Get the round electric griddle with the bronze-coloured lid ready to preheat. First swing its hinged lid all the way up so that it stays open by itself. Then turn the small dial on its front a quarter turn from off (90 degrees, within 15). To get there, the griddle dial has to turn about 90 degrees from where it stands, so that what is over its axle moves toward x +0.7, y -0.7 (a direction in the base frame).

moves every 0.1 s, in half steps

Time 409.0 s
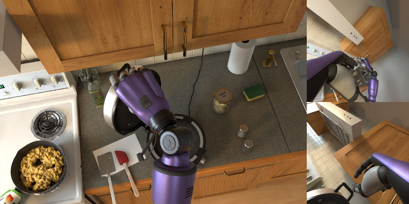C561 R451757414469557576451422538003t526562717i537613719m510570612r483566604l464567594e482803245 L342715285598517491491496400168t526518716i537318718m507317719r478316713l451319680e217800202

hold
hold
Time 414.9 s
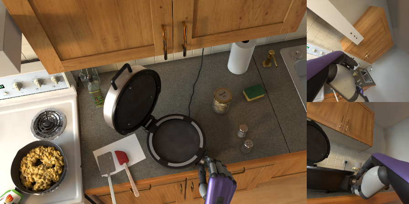C561 R531871367485547587542423549009t527556718i528607720m510576630r483570616l463568604e503829174 L342715285598517491491496400168t526518716i537318718m507317719r478316713l451319680e217800202

Rt500502499i501496498r500501499
Rt500508497i501490496m500500496r500501496l501501496
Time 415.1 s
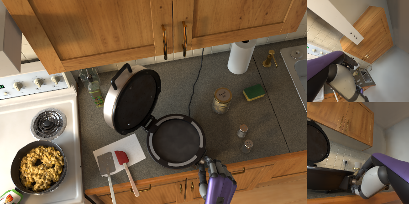C561 R531871367485547587542423549009t526556718i528605720m510576630r483570616l463568604e503829174 L342715285598517491491496400168t526518716i537318718m507317719r478316713l451319680e217800202

Rt501515496i501485495m501499494r500500495
Rt501516496i501484495m501499494r500500495l502501495
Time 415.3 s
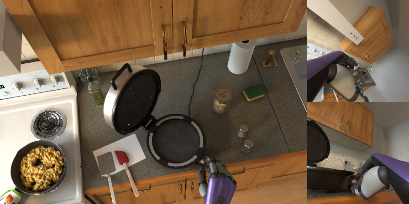C561 R531871367485547587542423549007t526557717i527604719m511576625r483570612l463569601e503829175 L342715286598517491491496400168t526518716i537318718m507317719r478316713l451319680e217800202

Rm500500494r500500495l501501496
Rt502515496m500500494r500501495l501501496
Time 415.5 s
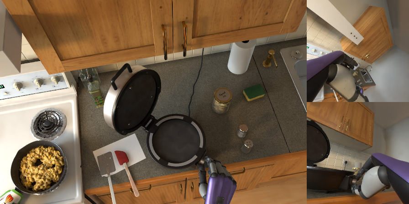C561 R531871367485547587542423549007t526557717i527604719m511576622r483570609l463570598e503829175 L342715285598517491491496400168t526518716i537318718m507317719r478316713l451319680e217800202

Rm500500495r500501495l500501496
Rm500500495r500501495l500501496
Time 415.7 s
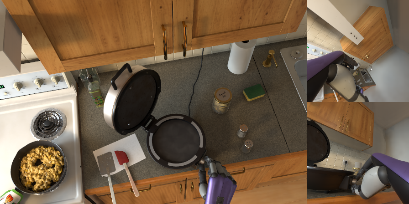C561 R531871367485547587542423549007t526557717i527604719m511576619r483571606l463570596e503829175 L342715285598517491491496400168t526518716i537318718m507317719r478316713l451319680e217800202

R501498498497500503500m500500495r499501495l500501496
R503496499489500509500m500500495r499501495l500501496
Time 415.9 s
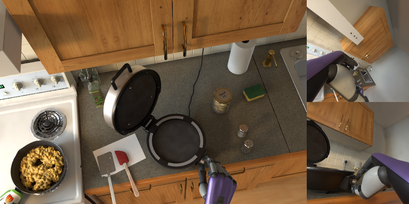C561 R531871367484549586543425550007t526557717i527604719m512576615r483571602l462571593e504829174 L342715285598517491491496400168t526518716i537318718m507317719r478316713l451319680e217800202

R504494501478500514500m500501495r499501496l500501496
R506492502473500518500m500501496r500502497l500501497
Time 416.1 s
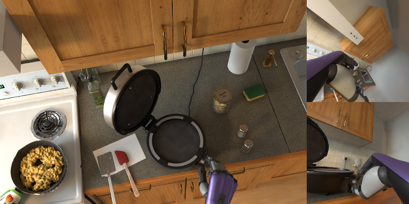C561 R531871367481555581548433557007t526557717i527604719m512577612r483572600l462572590e507828173 L342715285598517491491496400168t526518716i537318718m507317719r478316713l451319680e217800202

R506492502472500520500m500502497l500501498
R506492502472498520500m500502498r500503499
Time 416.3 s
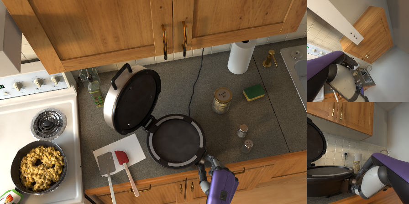C561 R531871368476561575554444563008t526557717i527604719m512578611r483573599l461573589e513825172 L342715285598517491491496400168t526518716i537318718m507317719r478316713l451319680e217800202

R506492502470498519500
R506492502470498519500
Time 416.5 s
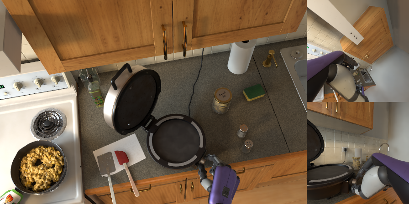C561 R531871368470567568558456569008t526557717i527604719m512579610r483575598l461573589e522819173 L342715285598517491491496400168t526518716i537318718m507317719r478316713l451319680e217800202

R506494502470498519500
R506494502470498521500
